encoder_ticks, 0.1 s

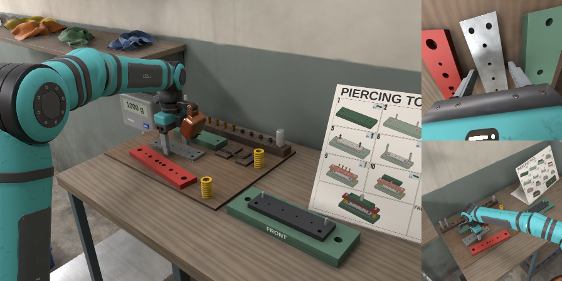R joints -6 16 92 0 72 112, 807 75 24, 0 0 -100, 96 -28 0, 71. Base. Camera -111 -486 572, 81 39 -45, 40 -91 -6
1983,2234,3090,2049,2866,3322,71,0,0,2048

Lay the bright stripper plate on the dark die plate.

1983,2234,3090,2049,2866,3322,35,0,0,2048
